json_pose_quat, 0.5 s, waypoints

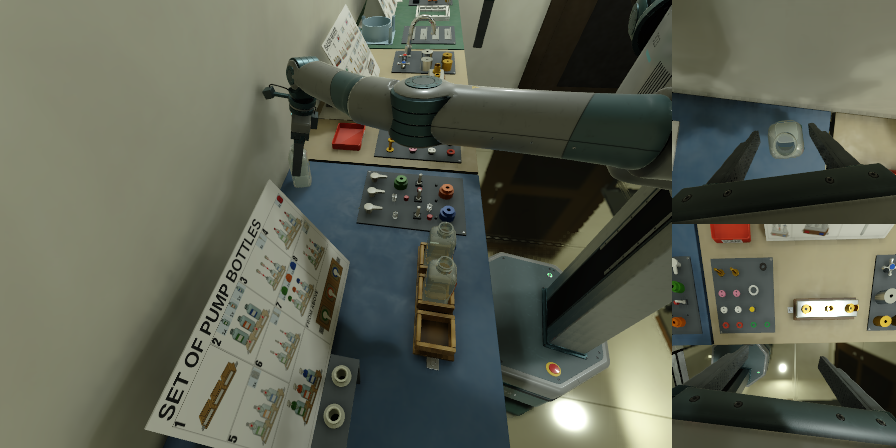R 440 -382 276, 0 0 -100, 0 -100 0, 128. L 856 114 81, 21 10 -97, 42 -91 0, 89. Base. Camera 441 742 662, 28 -58 -77, -93 -36 -7
{"right": {"position": [0.440, -0.382, 0.276], "rotation": [0.001, -1.000, 0.000, 0.001], "gripper": 0.128}, "left": {"position": [0.856, 0.114, 0.081], "rotation": [0.026, -0.970, -0.213, -0.115], "gripper": 0.089}, "base": [0.000, 0.000, 0.000]}

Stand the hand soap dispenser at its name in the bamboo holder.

{"left": {"position": [0.855, 0.113, 0.069], "rotation": [0.025, -0.970, -0.213, -0.116], "gripper": 0.049}}
